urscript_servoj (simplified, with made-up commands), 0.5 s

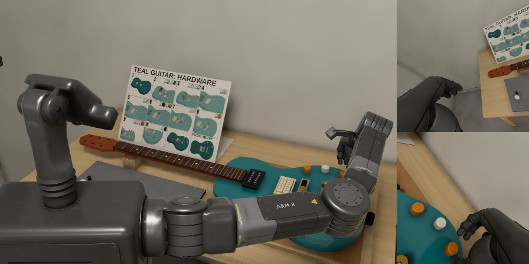R joints 72 80 -52 55 95 -65 -28, 473 -693 97, 1 -2 -100, 100 -4 1, 35, tips 15 22 124, 24 71 125, 6 72 125, -10 40 66, -21 39 59. L joints 139 51 -68 94 96 -115 45, 389 268 460, 1 -1 -100, -100 0 -1, 96, tips 15 12 123, 21 -106 124, 4 -106 125, -13 -107 122, -28 -104 102. Torso joints 225. Base. Camera -529 -263 817, 86 2 -51, 1 -100 -2
right: servoj([1.2489, 1.4026, -0.9125, 0.9577, 1.6583, -1.1291, -0.4959])
right: rq_move(163)
right: set_thumb([0.015, 0.022, 0.124])
right: set_index([0.024, 0.071, 0.125])
right: set_middle([0.006, 0.072, 0.125])
right: set_ring([-0.010, 0.040, 0.066])
right: set_little([-0.021, 0.039, 0.059])
left: servoj([2.4186, 0.8841, -1.1868, 1.6376, 1.6716, -2.0128, 0.7935])
left: rq_move(0)
left: set_thumb([0.015, 0.012, 0.123])
left: set_index([0.021, -0.106, 0.124])
left: set_middle([0.004, -0.106, 0.125])
left: set_ring([-0.013, -0.107, 0.122])
left: set_little([-0.028, -0.104, 0.102])
set_torso([0.225])
set_base([0.000, 0.000, 0.0000])

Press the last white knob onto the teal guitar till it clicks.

right: servoj([1.2028, 1.4806, -0.9230, 1.2219, 1.6269, -1.0852, -0.2818])
right: rq_move(160)
right: set_index([0.024, 0.072, 0.125])
set_base([0.000, 0.000, 0.0001])
